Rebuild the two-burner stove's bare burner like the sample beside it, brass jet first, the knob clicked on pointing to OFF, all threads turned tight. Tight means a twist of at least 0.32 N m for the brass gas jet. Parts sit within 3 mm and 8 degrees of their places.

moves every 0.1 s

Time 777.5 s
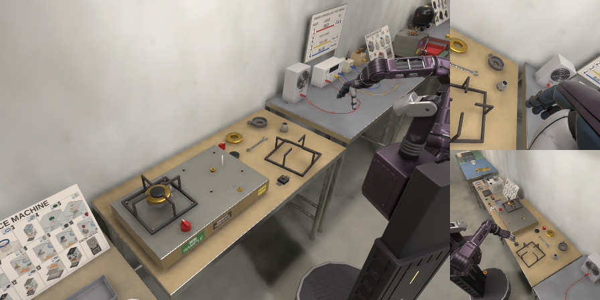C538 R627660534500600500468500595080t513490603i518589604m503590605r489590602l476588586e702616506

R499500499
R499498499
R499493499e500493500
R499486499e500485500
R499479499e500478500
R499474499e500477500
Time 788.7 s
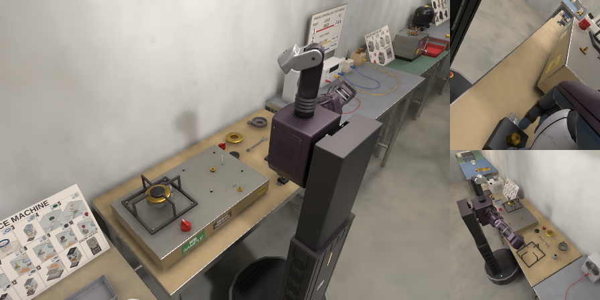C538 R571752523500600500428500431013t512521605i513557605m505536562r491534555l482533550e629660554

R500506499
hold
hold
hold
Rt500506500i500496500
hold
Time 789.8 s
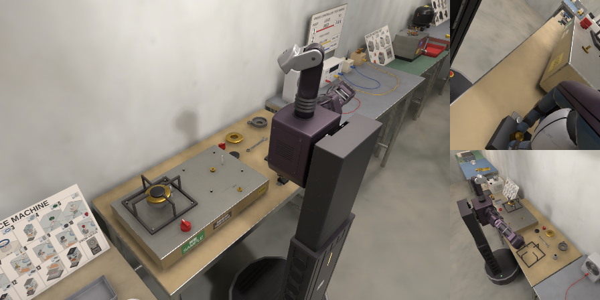C538 R571753523500600500428500431003t513528605i513551606m505536562r491534555l482533550e628661554

hold
Rt500508498i501492498l500500498
Ri501493498m500500497r500500498l500500498
Rr500500498
Rt501508498m500500497r500500498l501501498
hold
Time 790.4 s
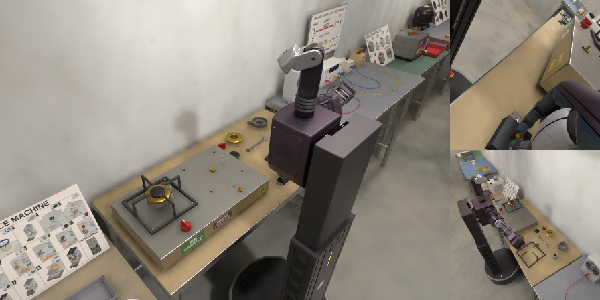C538 R571753523500600500428500431002t512529605i513550605m505537557r492533551l482534546e628661554

Rm500500498r500501498l500500498
R499498499
R498496499
R495492500500501500500
R490488501500503500500
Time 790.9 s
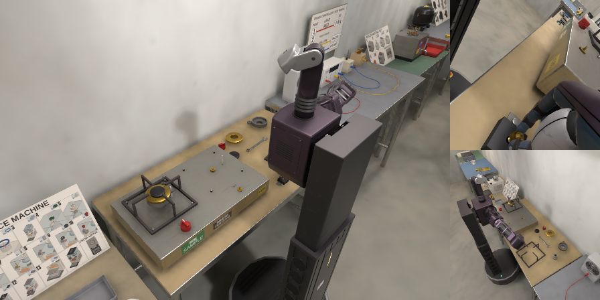C538 R570751523500600500427500431002t513529605i513550605m505537555r492534549l482533544e629660554

R480481502500507500500m500501499r500501499l500501499
R470476502500510500500
R460472502500514500500
R453470501500517500500
R448469499500520500500
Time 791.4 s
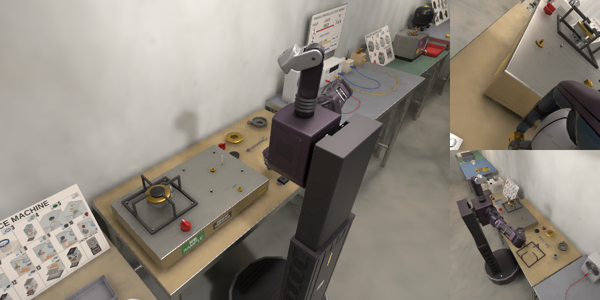C538 R552738525500600500414500449002t513529605i513550605m505538554r492535548l482534543e626660556

R447470497500521500500
R446472496500523500500
R445475495500524500500
R443478493500525501500
R442482492500526501500
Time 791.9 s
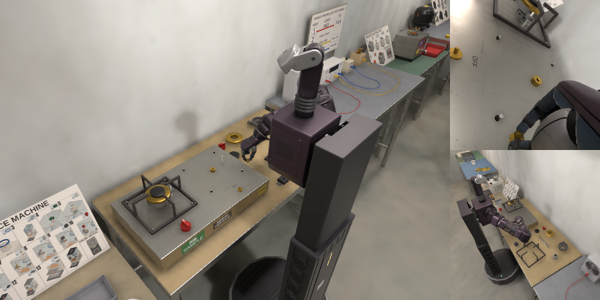C538 R525725523500600500401500486002t513529605i513550605m505538554r492535548l482534543e606668562

R442486492500527501500
R442490492500527500500
R443496492500527500500e429515490
R445503492500527500500e429504488
R453510493501523500500e438496487
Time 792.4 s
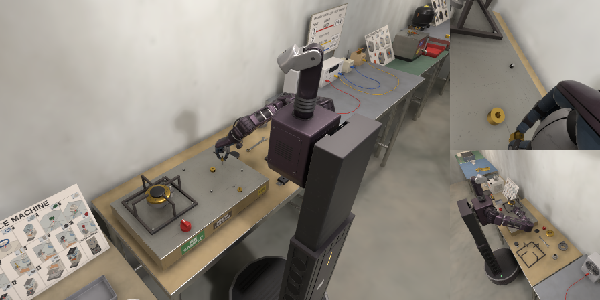C538 R496723520500600499405500532002t513529605i513550605m505538554r492535548l482534543e572677560

R464514494501518500500e451493487
R478513496501512500500e469495490
R489511498500507500500e483497494
R496507499e492496498
Re496494500
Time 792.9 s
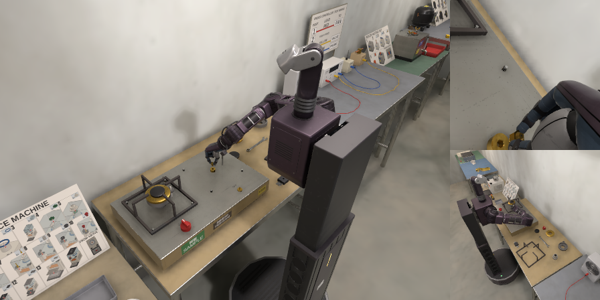C538 R488728519500600500411500546002t513529605i513550605m505538554r492535548l482534543e557675556

R500501499
hold
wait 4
R501500499
hold
hold
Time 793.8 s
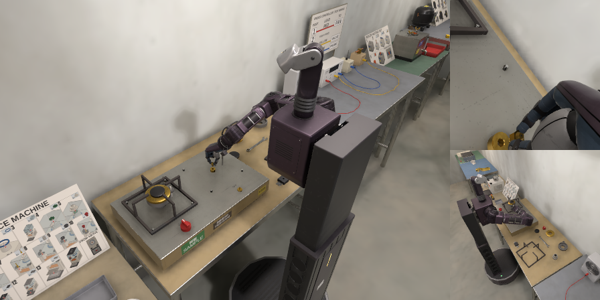C538 R488728519500600500411500546002t513529605i513550605m505538554r492535548l482534543e557674556

R500499498
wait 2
R500501498e497497500
R500503497e495495500
R499505496e494496499
R499506495500500499500e494497498
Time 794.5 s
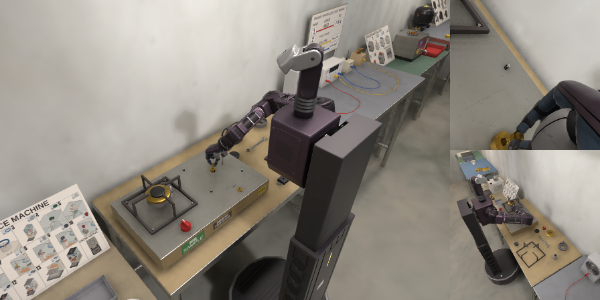C538 R488729518500600500411500546002t513529605i513550605m505538554r492535548l482534543e556672556

R499506496e494497498
R500506497e495496499
R500504498e496495500
R500502498e496494500
Re497495500
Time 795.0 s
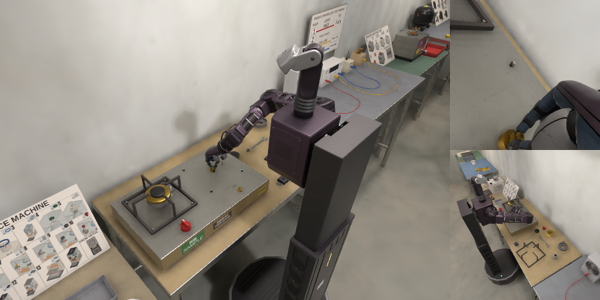C538 R488732518500600500411500546002t512529605i513550605m505538554r492535548l482534543e553670556

R500501499
hold
hold
hold
R500500498500508500500t502512496i502489497e493498497
R501500497500517500500t502515494i502486495m500500499r500501499e482492492
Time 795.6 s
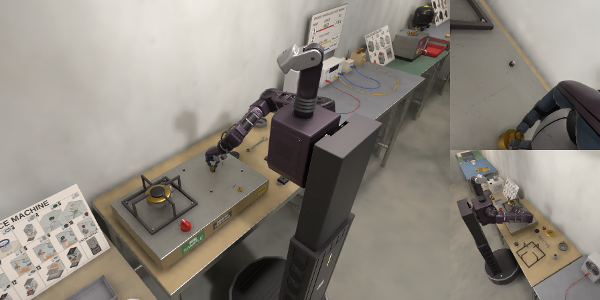C538 R488732518500600499413500549002t512529604i513550605m505538554r492535548l482534543e552669555

R500501496500529500500e457464482
R500501497500539499500t503514495m500500499e440441469
R500500499501547499500t504512496e436440453
R500500499501553499500
R500500499501547500500
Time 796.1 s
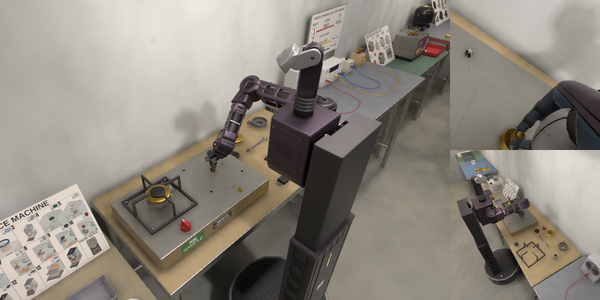C538 R488732517500600499463501593001t512530604i513551605m505538553r492536547l482534543e528648540

R501500499501534500500
R501500499500515499500t501506498i501493498e490491485
R501500499500496499500t499500500i500501500
R500500499500475499500t499498500i500503500e511503516
R500501499500456500500t500496500i500504500e521508529
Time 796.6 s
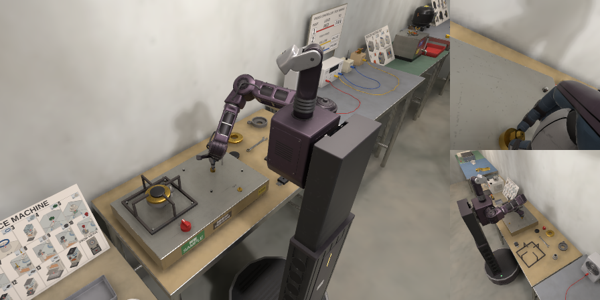C538 R488732517500600500478500598004t513529604i513553606m505538553r492536547l482534543e524644535

R501501500500445501500t500496500i500503500
R501500500500441501500t500497500
R500499499500441500500t500498500m500499502r500499502l500499502
R500499498500440500500t500498500m500500504r500499504l500499503
R500499499500441500500m500499503r500499503e524486519
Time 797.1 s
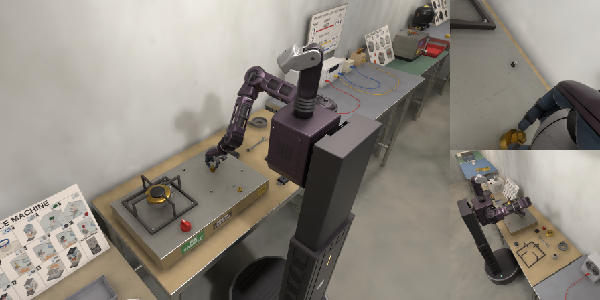C538 R488732517500600500407500536009t512525604i513556606m505537555r492535549l482534545e536641548

R501499499499440500500m500499506r500498503l501498503
R501499499499441500500r500498503
R500499500499440500500t500499500m500500504l501499502
R500499500500440500500r500500502
R500499499500440501500t500500501i500497499m500501502r500501502l500501502e496512499
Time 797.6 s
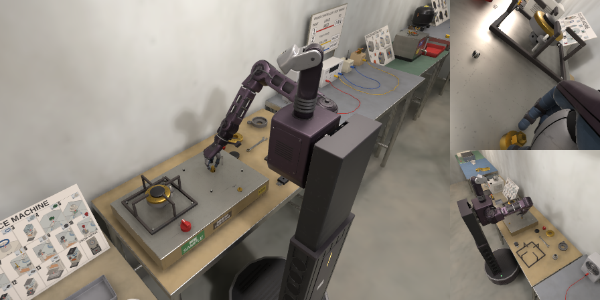C538 R488732517500600500421500438010t512523604i513556606m505536561r492533554l482532548e541636551

R500499498500441500500t500504501i500494500e497526501
R500500500500441500500t500505500e496538500
R501501502501451499500t500501499i500495500
R500501501500466499500t500506498i501497498m500500499
R499499498500486500500t500509497i501493497m500500498r500500498l500500498e496514497
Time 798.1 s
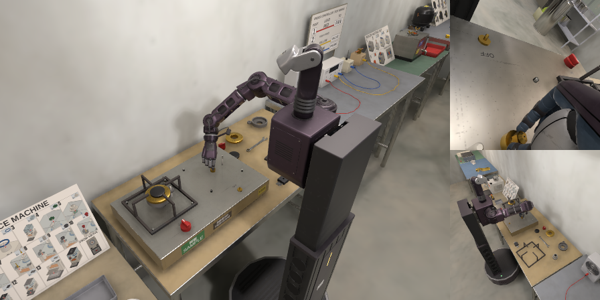C538 R488732518500600500497500400005t513526604i513551606m505537562r492534555l482533550e538649550

R499499498500505500500t501514496i502488495m500500497
R500499499501526500500i502490496m500500497r500500497l501500498
R500499499501544500500m500500497l501501498
R500499498500554500500t502513496i502490496m500500497r500500498
R500499497499558500500i501489496r500500498l500500498
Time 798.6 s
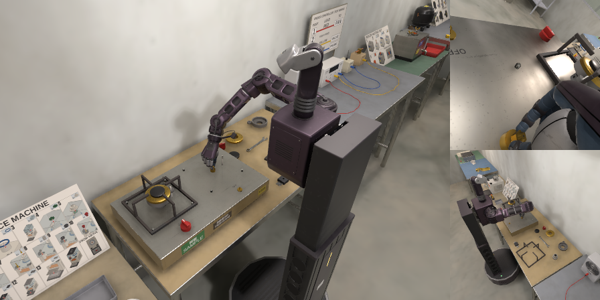C538 R488732517500600501451501413002t512528604i514549604m506537558r492534552l483533547e544645554

R500499498499551501500t503514495m500500497r500500498l500500498
R500499498500540501500r500500498e488477488
R500499498501531500500e492488492
R500499499501529499500m500500498r500501498l500501498
R500499499500533500500e499504500
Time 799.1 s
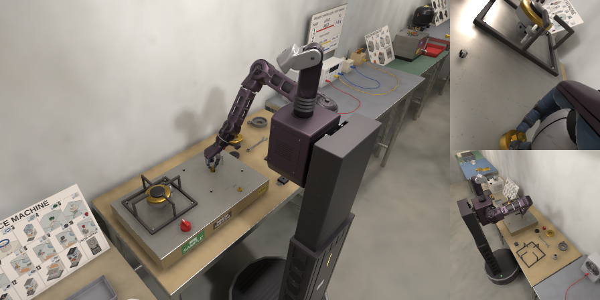C538 R488732517500600500406500465002t512529604i513549605m506537555r492534549l482534544e540635550

R499499498500544501500e504519506
R500500498500554500500e508539510
R500500499501558499500m500501499r499501499l500501499e505551506
R501500499501558499500
R501500498500559499500e477527480
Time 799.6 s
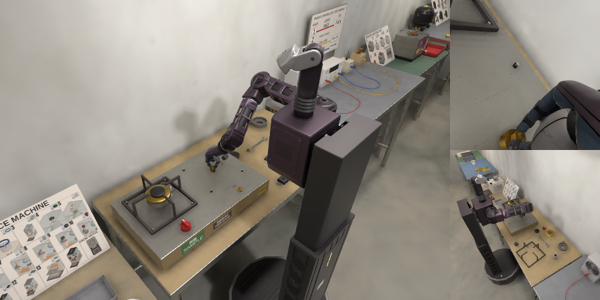C538 R488732518500600500414500551002t513529604i513550605m506538553r491535547l482535543e541652552

R501500497500558499500e457493461
R500500498501559499500e449473450
R500499498502553500500t501511496
R500499498501539500500e475484466
R501499499500519500500t500506498i501492498
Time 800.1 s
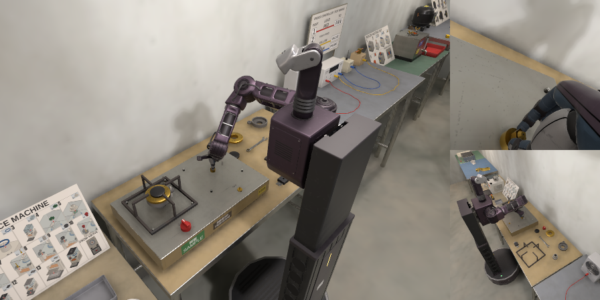C538 R488732517500600500487500599002t514530603i513551605m506538553r491536547l482535542e523645534

R501499499500499500500t500501500i500499500
R501500499500479500500t500498500i500502500e508503512
R501500499500459500500t500497500i500503500e520507528
R501500499499447500500
R500499499499441500500e528492532
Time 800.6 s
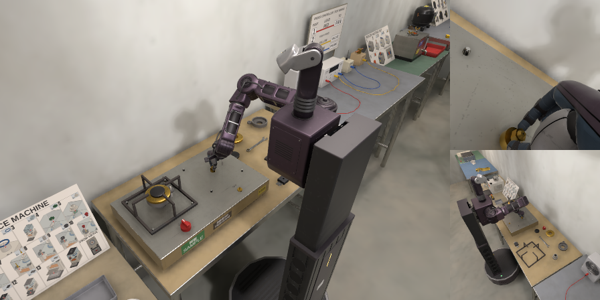C538 R488733517500600500448500586007t514527604i513554605m506538553r491536547l482535542e528645540

R499499499500440501500
R499499498500440501500t500499500m500500501r500500501l500500501e526483524
R500499498500441500500t500498500m500501503r500498502l500499501
R500499499500441500500t499498501i500501500m500499505r500499505l500498504
R500500499499440500500t499498501m500497505r500499504l501498505
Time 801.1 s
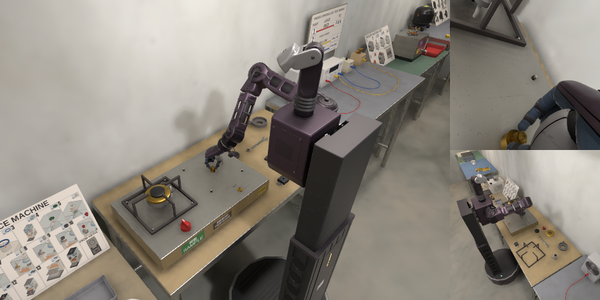C538 R488732517500600500400500501009t514525604i513554605m506538556r491534550l482534544e540638551

R501500500499439500500m500498504
R501499500500440500500m499500504r500500502l500500503
R500499499500440501500t500499500e497511499
R500499498499441500500t500506500i500496500m500500503r500500503l500500502e497523500
R501500500500441499500e496536500
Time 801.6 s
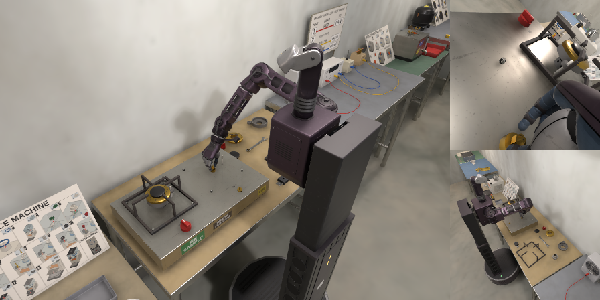C538 R488732517499600499448499415009t513524605i513555605m505537561r491534554l482533549e541641552

R501500501501447500500t500501500i500495500m500500501
R500500501501462500500t499504499i500498500
R499499498500478500500t500508497i501495498m500500499r500500499l500500499e496521496
R499499498500490499500t500513496i501490496m500500497r500500497l501500498
Rt501515495i502489496
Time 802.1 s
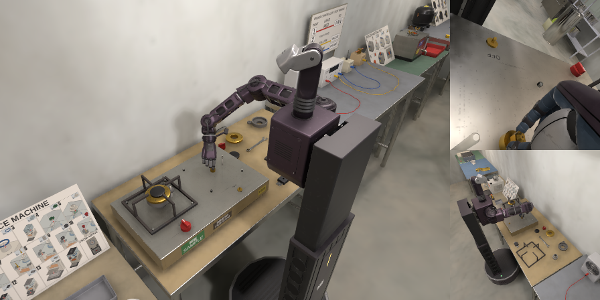C538 R488732517500600499504499400003t513527604i513549604m505536561r491534554l482533549e539653550

Rt501515495i502489496m500500497r500500498l501500498
R500500498t500509497i501493497m500500497r500500498l501500498
Rt500505499i500497499r500500498
Rm500500497r500500498l500500498
R500499498500504500500r500500498l500500498
R500500498500511500500m500500498r500501498e509502507
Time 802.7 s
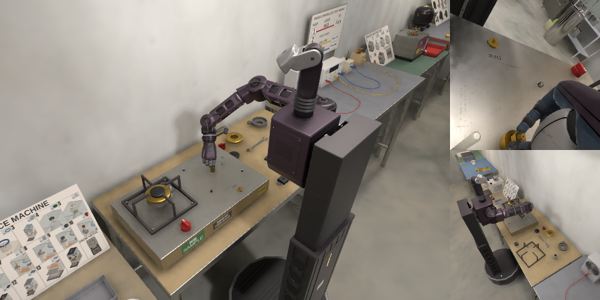C538 R488732517500600500503500400003t513527605i513550605m505537556r492534550l482533546e538653550

R500500499501524500500
R500500499501540500500
R500500498500553501500
R500500497500558501500t502508497i501495498m500501499r500501499l500501499
R500499498499551500500t502510497i501494498
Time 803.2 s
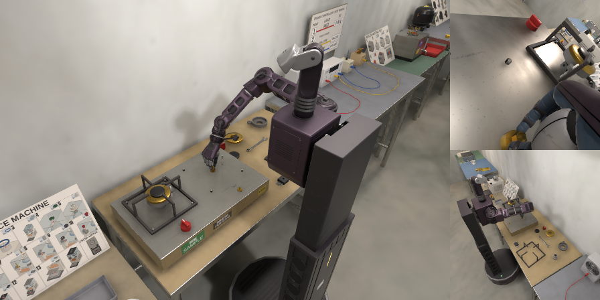C538 R488733517500600500438500422003t512528604i513549604m505537555r492535549l482533545e545643555

R500499499499534500500t502511496i501492497m500501498r500501499
R499499498500520501500t503512496i502491497r500501499l500501499e492487492
R500499499501514500500t503513495i502489496
R500500499501513500500t503514495e497497497
R500500498501513500500t503511497i501491497
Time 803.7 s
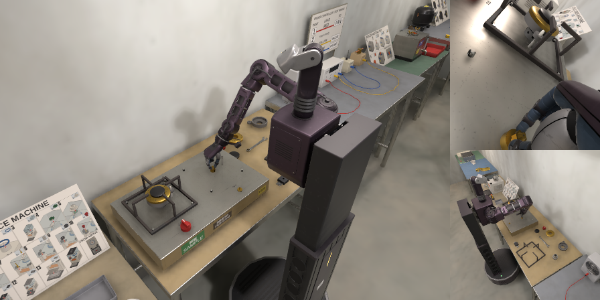C538 R488733517500600500411500454002t513529604i514550605m505538553r492536548l482535543e541635551

R500499498500513500500t502506498i500495498r499500499e500500500
R500499499500513500500t502504499i500496499
R500500499500513500500m500500501r500500501e500504501
R499500498500524500500l500500501e502509503
R499500498500541500500t501505499m500499501e506524508
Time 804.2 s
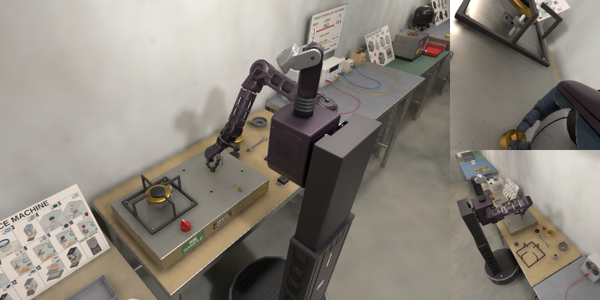C538 R488732517500600499402500480004t513528604i513550605m506538554r492536548l482535543e541636551

R500500498500554500500t501507498i501495498e509542511
R501500499501559499500t501509497i501494498e502550503
R501500499501559499500t502510497i501492497m500500499r500500499l500500499e487540489
R501500498501558499500t502510497i502490497m500501499e470518474
R500500498500559500500t501511497i502488496e456488460
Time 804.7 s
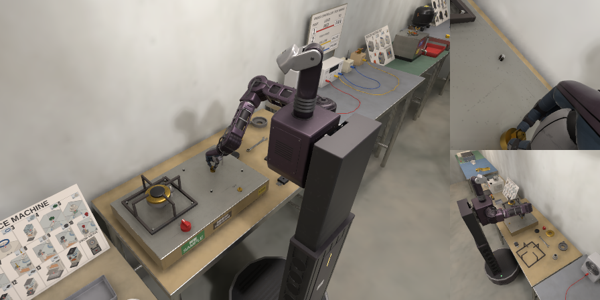C538 R488733517501600500422501562002t514529604i513551605m506537554r492536548l481535544e538653549

R500500498501560500500t500512496i502486495e451473450
R500499498502550501500
R500499498501535500500t500511496i502487495
R501500499500515500500t500505498i501493498e490493485
R501500499500496500500t501500500i501500500e498496497
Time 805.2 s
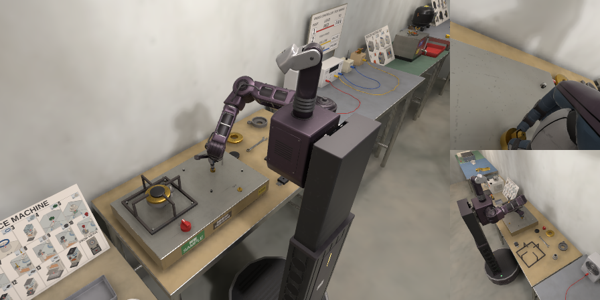C538 R488733517500600500492500600002t514529604i513550605m506538553r492536547l481535543e523645533

R501500499500475500500t500498500i500502500e511503516
R501500499500456500500t500497500i500503500e522506531
R500499499500445501500
R500499499500441501500
R500500498499440500500
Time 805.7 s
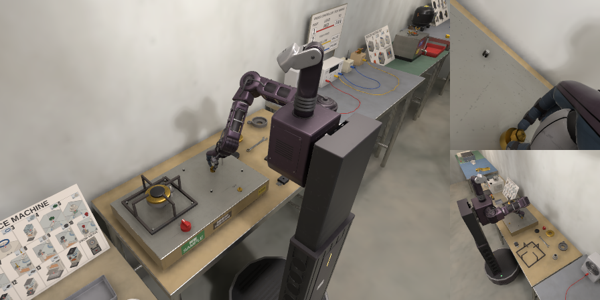C538 R488733517500600500437500577007t514526604i513554605m506538553r492536547l481535543e531644543

R500499499499440500500t500498500m500500501r500500501l500500501
R500499499500441501500t499498500m500499504e524485519
R500499499500440501500t499498500i500501500m500500505r500498505l501498504
R500499499500440500500i499501500m500499503r500499504l501499503
R500498500500440500500t499499500m500500502r500499502l501498503
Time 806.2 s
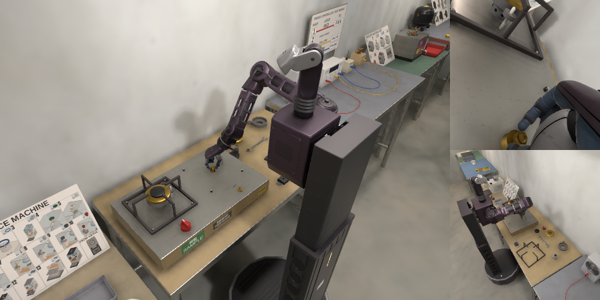C538 R488733517500600500403500476009t513524604i513555605m506537558r492535551l482533546e541637552

R500499500500440500500m500500502r500500502l501499502
R500499499499440500500m500500505r500499504l500500503e497514500
R500500498499440500500t500504500i501496500e497528501
R501501500500440499500
R501501502501451499500t499499500i500496500
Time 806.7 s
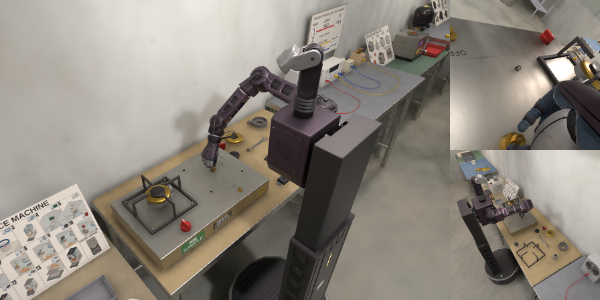C538 R488732517499600499461499408008t513524604i513553605m506537562r492534555l482533550e540645551

R500499500501466500500t499497500i500496500
R499499499501485500500t500503499i500498499m500500499r500500499
R500499499500504500500t501510498i501493498m500500498r500500498l500500499
R501500499500525500500t501515496i502489496m500500497r500500497l501500498
R501500499500544500500t501514496i502489496e527496522
